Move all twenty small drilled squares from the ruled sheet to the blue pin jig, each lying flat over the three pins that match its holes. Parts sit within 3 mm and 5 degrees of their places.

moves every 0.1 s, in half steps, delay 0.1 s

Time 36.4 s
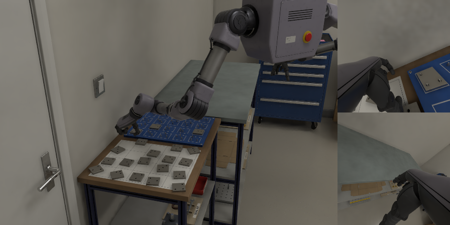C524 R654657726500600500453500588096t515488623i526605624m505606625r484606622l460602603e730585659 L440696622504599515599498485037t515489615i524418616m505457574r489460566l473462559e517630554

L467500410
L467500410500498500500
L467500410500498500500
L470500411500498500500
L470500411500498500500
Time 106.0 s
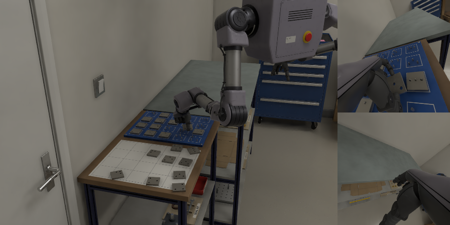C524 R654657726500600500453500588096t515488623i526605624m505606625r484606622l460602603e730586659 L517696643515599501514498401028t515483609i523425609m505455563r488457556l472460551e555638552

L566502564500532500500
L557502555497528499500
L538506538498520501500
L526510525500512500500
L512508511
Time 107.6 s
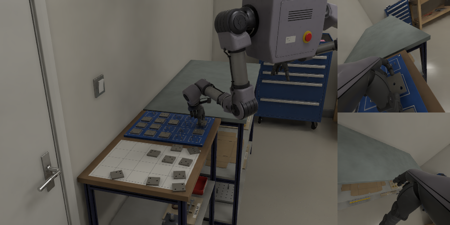C524 R654657726500600500453500588096t515488623i526605624m505606625r484606622l460602603e730585659 L535699660514598489484491402028t515483609i523425609m505455563r488457556l472460551e571642580

L500510500
L500510500
L499510498t503490498
L499510498
L499508498
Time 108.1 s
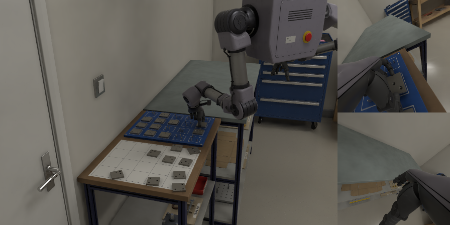C524 R654657727500600500453500588096t515488623i526605624m505606625r484606622l460602603e730585659 L535702660514598489484492402028t515483609i523425609m505455563r488457556l472460551e570642580

L501506497
Lt502489497i499511496
Lt502488497i499512496
Li499513496
Lt501491498i499510497
L502500499t501497499i500503499
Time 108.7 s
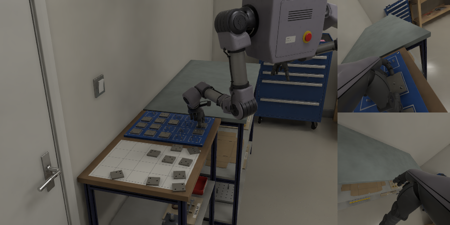C524 R654657727500600500453500588096t515488623i526605624m505606625r484606622l460602603e730585659 L535703660514598489484491402028t516483608i524424609m505455563r488457556l472460551e570642580

L501498497t500501500i500499500
L501494497502500499500
L500488500504500499500t500502500i500499500
L500482500508502499500
L499476498510500499500t500504503i500497504m500501503r500501503l500501502
L496476493508496497500t500505506i500495507m500501507r500501505l500501504
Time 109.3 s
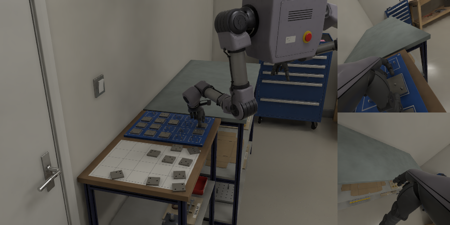C524 R654657726500600500453500588096t515488623i526605624m505606625r484606622l460602603e730585659 L535701660514599492483495402030t515484608i524423610m505455563r488457556l472460551e570642578

L487478487504494499500m500502507r500501505l500501504
L476484474500486500500i500498502m500500506r500501506l500501505
L465494459500478500500t500501501m500500505r500501505l500501504
L454500446500470500500t500500501r500501504l500501503
L447500438500466500500
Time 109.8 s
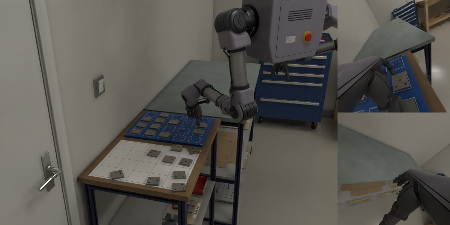C524 R654657727500600500453500588096t515488623i526605624m505606625r484606622l460602603e730585659 L530696655515599497494498400037t515489614i524418616m505457572r489459564l473462558e567642569

L444500437500464500500l500500501
L446500436500464500500
L446500436501464502500
L446500436501464502500
L444502435500462500500
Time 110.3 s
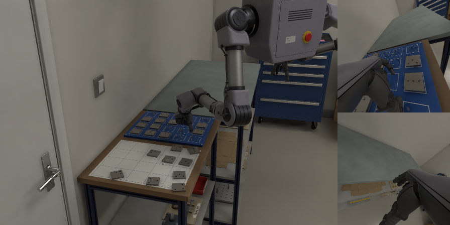C524 R654657726500600500453500588096t515488623i526605624m505606625r484606622l460602603e730585659 L515696638516599502527498404037t515489615i524418616m505457574r489460565l473462559e557636547

L444502437500464500500
L444502435499464503500
L446500434499464503500
L446500436500464500500
L446502436500464500500
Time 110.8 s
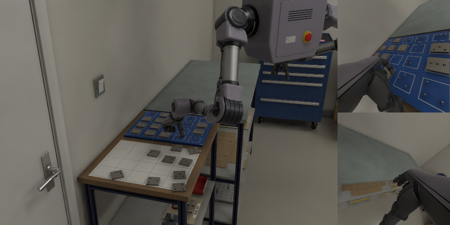C524 R654657726500600500453500588096t515488623i526605624m505606625r484606622l460602603e730585659 L500696621514599507558498419037t515489615i524418616m505457574r489460566l473462559e545625529

L446502436501462502500
L447502438499464503500
L446500436498464501500
L444500437500462500500
L444502437501462502500
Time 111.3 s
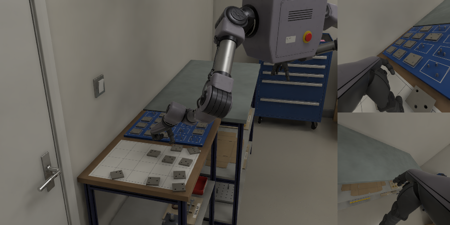C524 R654657726500600500453500588096t515488623i526605624m505606625r484606622l460602603e730585659 L485696604511599511582497443037t515489615i524418616m505457574r489460566l473462559e532612518

L446502436501462502500
L446500436500464500500
L444500435500462500500
L444500437500462500500
L447500438500464500500
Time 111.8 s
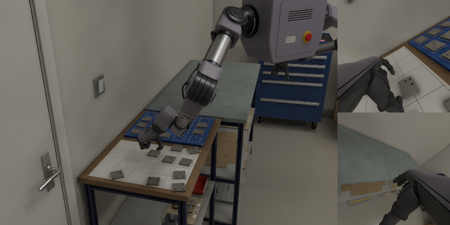C524 R654657726500600500453500588096t515488623i526605624m505606625r484606622l460602603e730585659 L469696586506599515597498474037t515489615i524418616m505457574r489460566l473462559e519599515

L447500438498464501500
L444500437498462501500
L444500437501462502500
L446500434501464502500
L446500436498464501500
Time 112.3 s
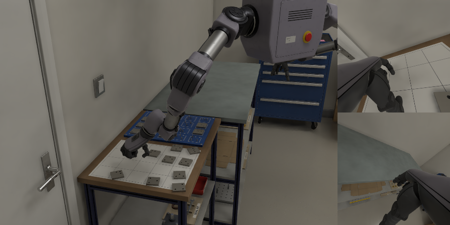C524 R654657726500600500453500588096t515488623i526605624m505606625r484606622l460602603e730585659 L454696569501599516600498509037t515489615i524418616m505457574r489460566l473462559e509590516

L447500438498464501500
L451502445500468500500
L461508454500474500500
L472518467498480501500
L483526481498488501500
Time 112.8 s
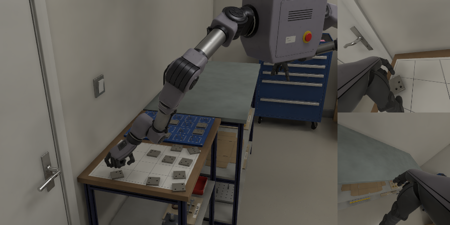C524 R654657726500600500453500588096t515488623i526605624m505606625r484606622l460602603e730585659 L440697554496599516592498538037t515489615i524418616m505457574r489460566l473462559e505589518

L492522490498494501500
hold
L499502498
L500500500500500500500
hold
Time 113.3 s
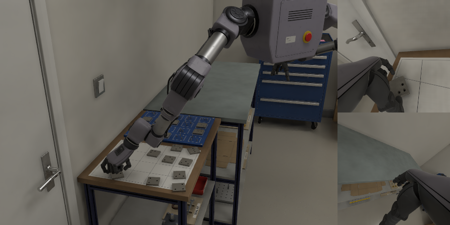C524 R654657726500600500453500588096t515488623i526605624m505606625r484606622l460602603e730585659 L438701551495599515590498544037t515489615i524418616m505457574r489460566l473462559e509596519

hold
L499514503
L499526503
L501526504
L500518500t500498498i500502498
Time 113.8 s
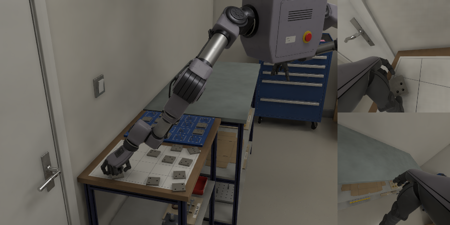C524 R654657726500600500453500588096t515488623i526605624m505606625r484606622l460602603e730586659 L437704551495599515590498544037t515489615i524418616m505457574r489460566l473462559e511600520

L500514500t500495494i500505494
L502518499t500495494i500505494
L502520499t500496496i500505497
L502518499t500500501i500502500
L504516499t500491500i499508499m500500499r500500499l500500499
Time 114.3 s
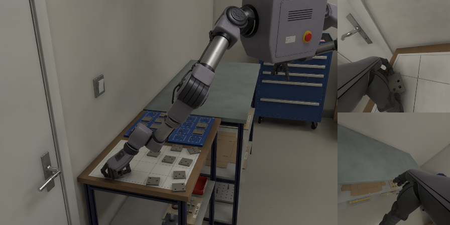C524 R654657726500600500453500588096t515488623i526605624m505606625r484606622l460602603e730585659 L437707552495599515590498543029t516484608i524423609m505457574r489460566l473462559e514605522

Lt501482497i499517495m500500497r500500497l500500497
Lt502474494i498523491
L506514498m500500497r500500497l500500498
L503504497t502473493i498524491m500500497r500500497l500500498
L504490499t502476494i498522492m500500497l500500498
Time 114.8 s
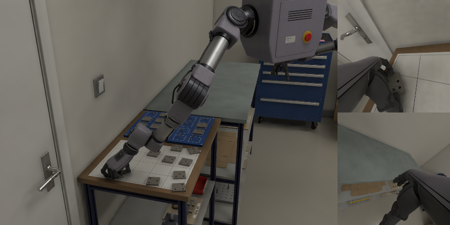C524 R654658726500600500453500588096t515488623i526605624m505606625r484606622l460602603e730586659 L437707552496599515590497543027t515483608i524425608m505457571r489460562l473462556e514605522

L504474505t502478495i498520493m500500497r500500497l500500498
L503460520501502502500t504481495i499518493m500500497l500499498
L507458544500506500500t505484496i499516494m500500497r500499497l500499498
L513464568500508500500t504485496i499514495m500500497l500499498
L516474590500510500500t503487497l500499498
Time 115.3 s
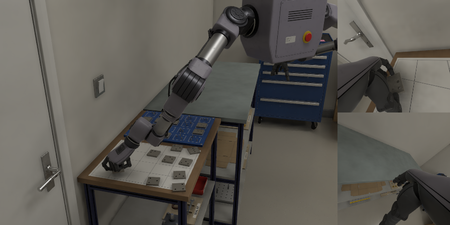C524 R654657726500600500453500588096t515488623i526605624m505606625r484606622l460602603e730585659 L438700556495599515591498542027t514483609i524425610m505457566r488459558l473461553e509597520

L518484602500512500500i499512496m500499498r500499499
L520492607499514498500t503488497l500499499
L520498607499514498500m500499499r500499499
L520500607500514500500r500499499
L519500605503512501500
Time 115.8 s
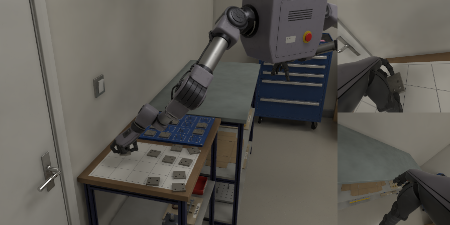C524 R654657726500600500453500588096t515488623i526605624m505606625r484606622l460602603e730586659 L444696583497599515595498531028t515483609i524425610m505456563r488458556l472460551e513609526

L519500604502512499500
L519498604500512500500
L518498608500512500500
L521500609500512500500
L521500609501514502500
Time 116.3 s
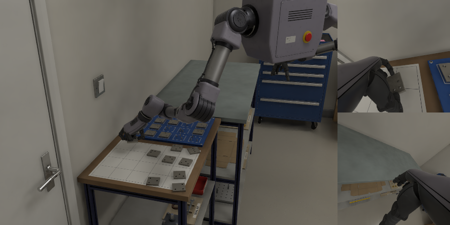C524 R654657726500600500453500588096t515488623i526605624m505606625r484606622l460602603e730586659 L449696612499599515598498520028t515483609i524425610m505455563r488457555l472460551e523629545

L520500607501514502500
L519500605502512499500
L518498608502512499500
L517498606500512500500
L519500605500512500500
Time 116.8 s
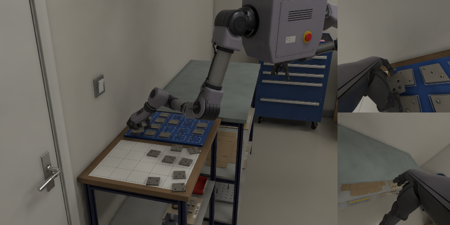C524 R654657726500600500453500588096t515488623i526605624m505606625r484606622l460602603e730586659 L455696641501599516600498508028t515483609i524425610m505455563r488457555l472460551e531640572

L520500607500514500500
L519498605500514500500
L518498608501512502500
L519498605503512501500
L519498605502512499500
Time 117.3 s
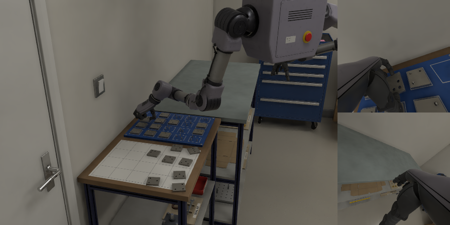C524 R654657726500600500453500588096t515488623i526605624m505606625r484606622l460602603e730586659 L460696670503599515600498496028t515483609i524425610m505455563r488457555l472460551e535640599

L518498602500512500500
L517500592500512500500
L514502578500510500500
L511506556
L505508534503504501500
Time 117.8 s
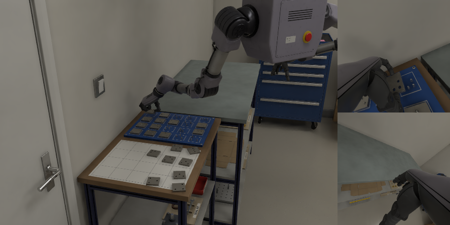C524 R654657726500600500453500588096t515488623i526605624m505606625r484606622l460602603e730586659 L466697697505599515599498485028t515483609i524425610m505455563r488457555l472460551e535632621

L504508518
hold
L499500503500500500500
hold
hold
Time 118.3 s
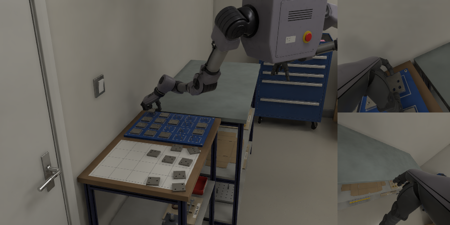C524 R654657726500600500453500588096t515488623i526605624m505606625r484606622l460602603e730585659 L467698702504599515599498483028t515483609i524425610m505455563r488457555l472460551e534630625

hold
L500502500498498501500
L501506502496498499500
L499508504496498499500
L499508503
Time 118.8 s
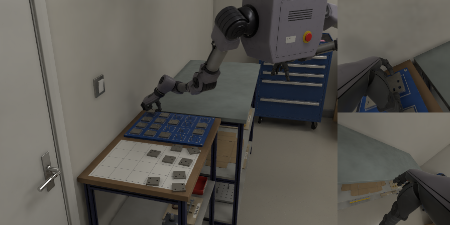C524 R654657726500600500453500588096t515488623i526605624m505606625r484606622l460602603e730585659 L467699702505599513599498484028t515483609i524425610m505455563r488457555l472460551e534629626

L500510500
L500510500
L498510501
L498510501
L499510498
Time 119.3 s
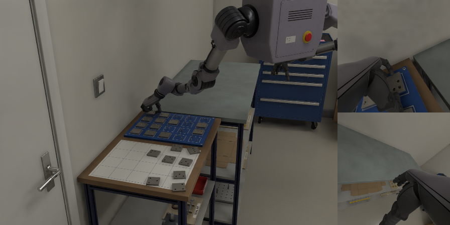C524 R654657726500600500453500588096t515488623i526605624m505606625r484606622l460602603e730585659 L466702702504599513599498484028t515483609i524425610m505455563r488457555l472460551e533627628

L501510497
L500508500
hold
hold
L499498498t501489498i499511496
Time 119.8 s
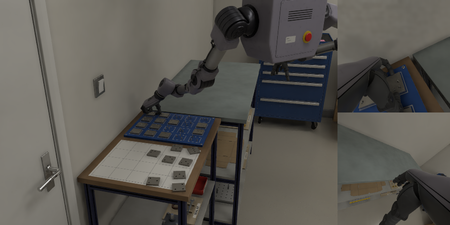C524 R654657726500600500453500588096t515488623i526605624m505606625r484606622l460602603e730585659 L466704702504599513599498484028t515483608i524425610m505455563r488457555l472460551e532626629

L499496498t500495499i499505498
L499492498t500501500i500501500
L500488500i500499500
L500484500502502499500t500501500
L502474499504502501500t500502500i500497501m500501502r500501502l500501502
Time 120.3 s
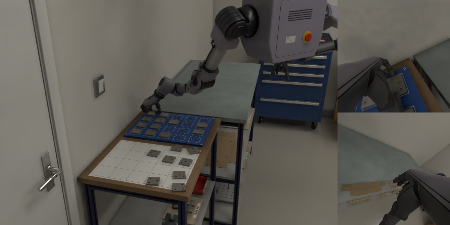C524 R654657726500600500453500588096t515488623i526605624m505606625r484606622l460602603e730585659 L466702702504599513599498484029t515484608i524424610m505455563r488457555l472460551e533627629

L501448497t500505505i500494506m500501506r500501505l500501504
L500428500502502499500t500505506m500502507r500501506l501502505
L501450502i500497504m500501507r500501505l500502505
L500482500m500500505r500501505l500501504
Lm500499504r500501504l500500503
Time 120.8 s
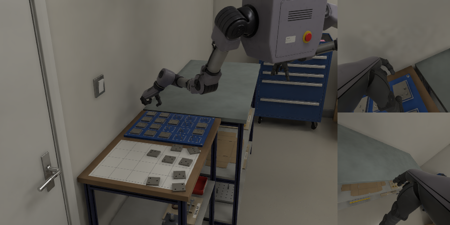C524 R654657726500600500453500588096t515488623i526605624m505606625r484606622l460602603e730585659 L466689702505599515598498483037t515490614i524418616m505457571r489459562l473462557e536631624

Lr500501503
hold
hold
B499497502
B498487509
B496473520
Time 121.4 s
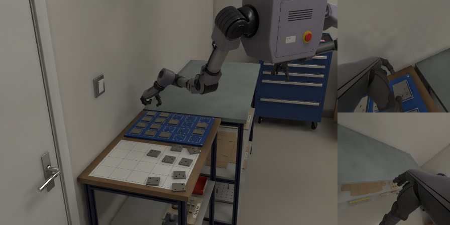C524 R654657727500600500453500588096t515488623i526605624m505606625r484606622l460602603e731585659 L466689702505599515599498483037t515490615i524418616m505456574r489460566l473462559e536631624

B495459529
B494449536
B493443541
B493440543
B493441542
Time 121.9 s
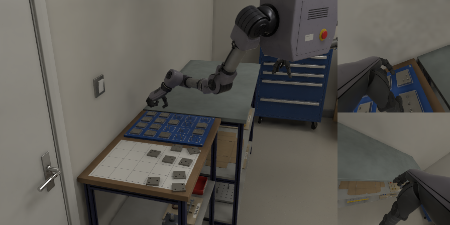C524 R660657739500600500443500582096t515488623i526605624m505606625r484606622l460602603e744585681 L477689694503599516600498494037t515490615i524418616m505456574r489460566l473462559e554631624

B493446538
B494457531
B496468524
B498482514
hold
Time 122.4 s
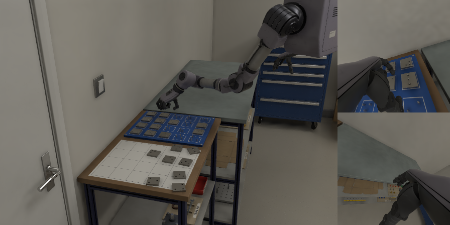C524 R667657756500600500433500574096t515488623i526605624m505606625r484606622l460602603e757585709 L491690686501599516600498507037t515490615i524418616m505456574r489460566l473462559e576631627

hold
hold
hold
hold
hold
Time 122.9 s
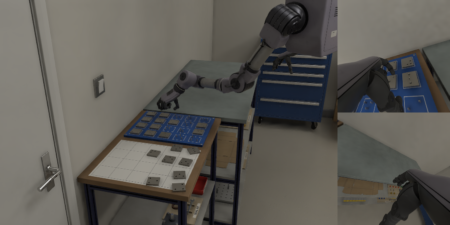C524 R666657756500600500432500574096t515488623i526605624m505606625r484606622l460602603e757585710 L491689685501599516600498508037t515490615i524418616m505456574r489460566l473462559e577631627

L501500491500496500500
L503500478500492500500
L504502456500486500500
L505504435500478500500
L509506415500470500500
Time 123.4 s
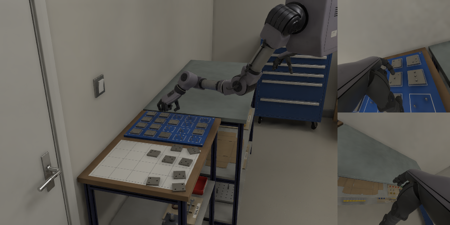C524 R666657757500600500432500574096t515488623i526605624m505606625r484606622l460602603e757585710 L491690679499599516599498516037t515490615i524418616m505456574r489460566l473462559e579633624

L511506401500466500500
L510504395500464500500
L510504395500464500500
L510504395497464499500
L511506397497464499500
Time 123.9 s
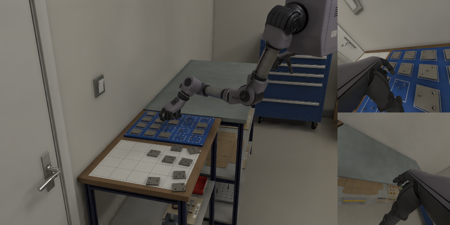C524 R666657756500600500432500574096t515488623i526605624m505606625r484606622l460602603e757585711 L494691651494599515588498547037t515490615i524418616m505456574r489460566l473462559e584640608

L510506395500462500500
L510504395500462500500
L511504397497464499500
L509504397497464499500
L509504397499464498500
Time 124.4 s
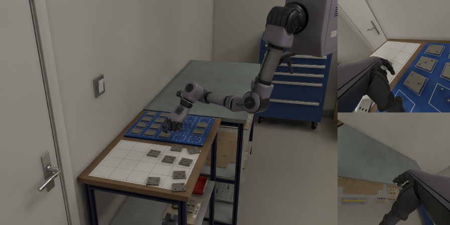C524 R666657757500600500432500574096t515488623i526605624m505606625r484606622l460602603e757585711 L497692623489599512567498574037t515490615i524418616m505456574r489460566l473462559e585641589

L509504397500464500500
L511506397500464500500
L512506399499464498500
L509504397497464499500
L508502394497464499500
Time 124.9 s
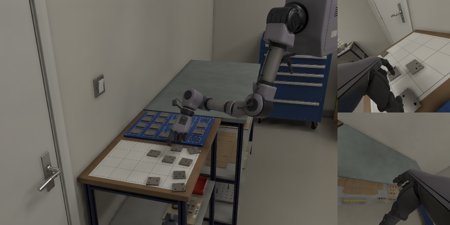C524 R666657757500600500432500574096t515488623i526605624m505606625r484606622l460602603e757585711 L499693594486599508538497593037t515490615i524418616m505456574r489460566l473462559e583638569

L509504397499464498500
L509504397500464500500
L510504395500464500500
L510504399499464498500
L507508411499468498500
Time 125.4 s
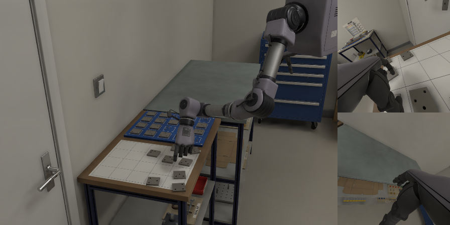C524 R666657756500600500432500574096t515488623i526605624m505606625r484606622l460602603e757585711 L501695566484599503504498600037t515490615i524418616m505456574r489460566l473462559e578627549

L508516423500474500500
L506526445500482500500
L504528467499488498500
L501520485
L501508496500498500500
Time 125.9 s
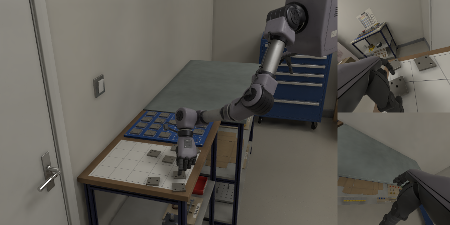C524 R666657757500600500432500574096t515488623i526605624m505606625r484606622l460602603e757585710 L503700550485599500485498599037t515490615i524418616m505456574r489460566l473462559e574621541

hold
L500500500
hold
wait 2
L500514500
L500526500500502500500
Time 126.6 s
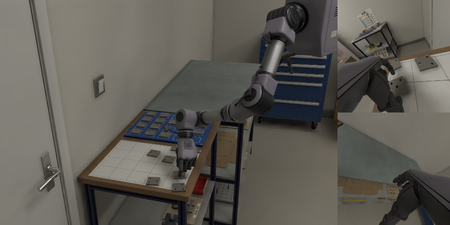C524 R666657756500600500432500574096t515488623i526605624m505606625r484606622l460602603e757585710 L503701549484599500485497599037t515490615i524418616m505456574r489460566l473462559e575621542

L501526502
L501520502498502501500t500498498i500502498
L500516500t500495494i500505494
L502518499
L502520499t500495497i500505497
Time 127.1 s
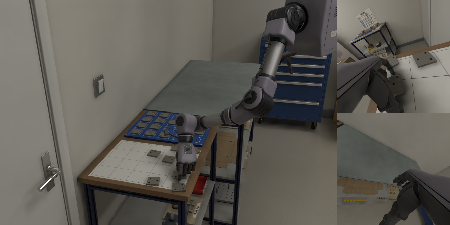C524 R666657756500600500432500574096t515488623i526605624m505606625r484606622l460602603e757585710 L502706549484599499486498599034t515487612i524420613m505456574r489460566l473462559e576625546

L503518501t500499500i500502500
L505518502t501491500i500509499m500500499r500500499l500500499
Lt502482497i499518495m500500497r500500497l500500497
Lt502474494i498524491
L506514500t502476495i498521492m500500497r500500497l500500498
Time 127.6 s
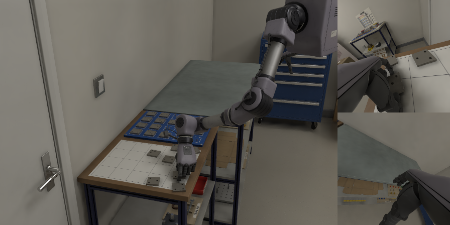C524 R666657756500600500432500574096t515488623i526605624m505606625r484606622l460602603e757586710 L502707549484599499486498599028t515483608i524424608m505456573r489460565l473462558e576626548

L506504500t503477494m500500497r500500497l500500498
L506492500t503479495i499519493m500500497l500500498
L506474504499502498500t503481496i499518494m500500497r500500497l500500498
L498460513500508500500t503483496i499517494m500500497l500499498
L495458527500516500500t503484496i499516495m500500497r500499497l500499498
